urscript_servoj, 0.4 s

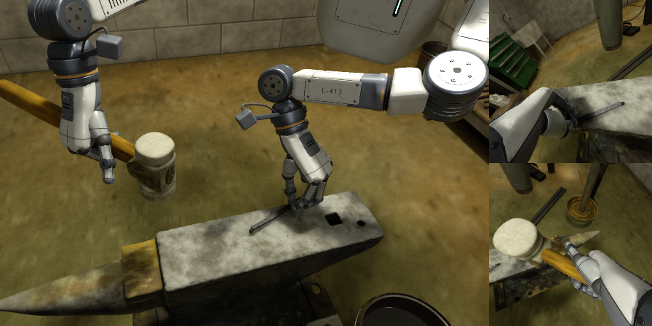R joints 74 37 -64 44 83 -78 13, 557 -256 116, -41 32 -85, 90 0 -44, 0, tips 64 97 78, 21 33 77, 5 30 64, -11 29 57, -27 33 62. L joints 65 1 -98 81 47 -112 160, 418 10 17, 13 -3 -99, -26 -97 0, 0, tips 16 -43 123, 23 -53 125, 7 -55 124, -10 -41 62, -21 -40 55. Torso joints 486. Camera 850 93 539, -64 -29 -71, -47 88 6
servoj([1.2847, 0.6392, -1.1118, 0.7679, 1.4538, -1.3674, 0.2241]) # right
rq_move(255) # right
set_thumb([0.064, 0.097, 0.078]) # right
set_index([0.021, 0.033, 0.077]) # right
set_middle([0.005, 0.030, 0.064]) # right
set_ring([-0.011, 0.029, 0.057]) # right
set_little([-0.027, 0.033, 0.062]) # right
servoj([1.1428, 0.0179, -1.7025, 1.4151, 0.8118, -1.9467, 2.7892]) # left
rq_move(255) # left
set_thumb([0.016, -0.043, 0.123]) # left
set_index([0.023, -0.053, 0.125]) # left
set_middle([0.007, -0.055, 0.124]) # left
set_ring([-0.010, -0.041, 0.062]) # left
set_little([-0.021, -0.040, 0.055]) # left
set_torso([0.486])

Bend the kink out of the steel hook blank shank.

servoj([1.2795, 0.6531, -1.0934, 0.7750, 1.4786, -1.3628, 0.2122]) # right
set_thumb([0.064, 0.096, 0.079]) # right
set_index([0.022, 0.031, 0.066]) # right
set_middle([0.006, 0.033, 0.057]) # right
set_ring([-0.012, 0.032, 0.051]) # right
set_little([-0.027, 0.034, 0.059]) # right
servoj([1.1414, 0.0357, -1.7041, 1.4246, 0.8092, -1.9342, 2.7812]) # left
set_thumb([0.016, -0.046, 0.122]) # left
set_index([0.023, -0.052, 0.124]) # left
set_middle([0.006, -0.052, 0.123]) # left
